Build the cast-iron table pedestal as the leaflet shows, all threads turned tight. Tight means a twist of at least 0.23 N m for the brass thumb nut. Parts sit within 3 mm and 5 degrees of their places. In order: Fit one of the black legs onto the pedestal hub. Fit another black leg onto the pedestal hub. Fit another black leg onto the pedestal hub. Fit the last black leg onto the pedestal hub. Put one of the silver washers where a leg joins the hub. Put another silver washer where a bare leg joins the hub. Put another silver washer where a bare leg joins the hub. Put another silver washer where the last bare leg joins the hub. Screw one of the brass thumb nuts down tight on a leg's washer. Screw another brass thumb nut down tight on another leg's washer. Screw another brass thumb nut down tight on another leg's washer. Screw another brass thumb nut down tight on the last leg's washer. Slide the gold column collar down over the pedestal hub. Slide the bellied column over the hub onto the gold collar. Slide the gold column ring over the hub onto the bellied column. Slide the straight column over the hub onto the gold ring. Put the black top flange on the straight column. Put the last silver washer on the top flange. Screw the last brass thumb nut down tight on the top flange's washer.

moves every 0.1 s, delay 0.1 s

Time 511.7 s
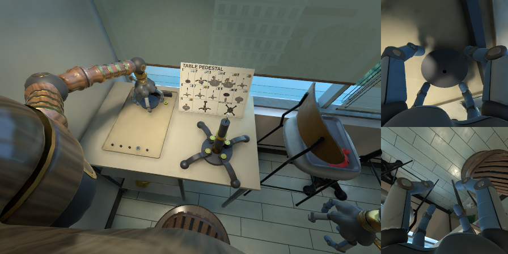C557 R637691259500600500405500531080t500450679i550500679m500550679r450500679e654572168 L430701435500600501482499598129t500574679i574500678m500426679r426500679e380593350

Lt500499500i498500500m500502500r502500500
Lt500492499i488500499m500511499r511500499
Lt500483497i475500495m500525495r525500495
Lt500476495i466500492m500533492r533500492
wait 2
Lr532501492
L500494499
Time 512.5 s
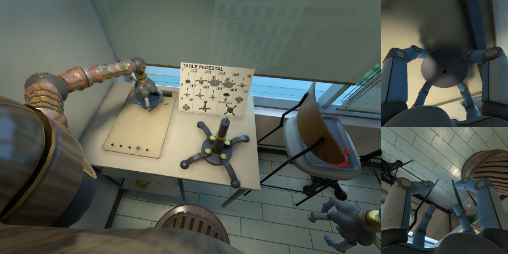C557 R637691259500600500405500531080t500450679i550500679m500550679r450500679e654572168 L430701435500600501482499598112t500566678i566500678m500435678r434500679e380593350

L500487499
L501474497500501500500
L504458493500502500500
L509444488500503500500e488469500
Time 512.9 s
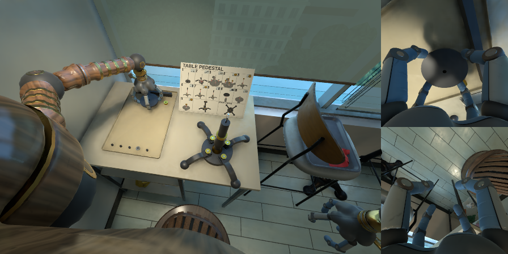C557 R637691259500600500405500531080t500450679i550500679m500550679r450500679e654572168 L431694433500600500484500599112t500566679i566500678m500435678r434500679e378591349

L515437484500504500500e489466500
L517437481500505500500e490467499
L518438480499505500500e493467500
L518438480499505500500e494467499
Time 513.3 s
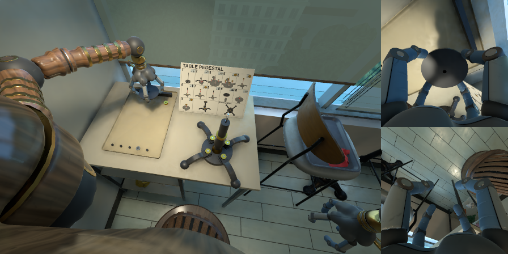C557 R637691259500600500405500531080t500450679i550500679m500550679r450500679e654572168 L437669427499600501490498599112t500566679i566500678m500435678r434500679e372577348

L518438480499505499500e496467500
L518438479499505499500i468501492e499466501
L519438478499506500500e500468500
L521439477499506500500e502468501
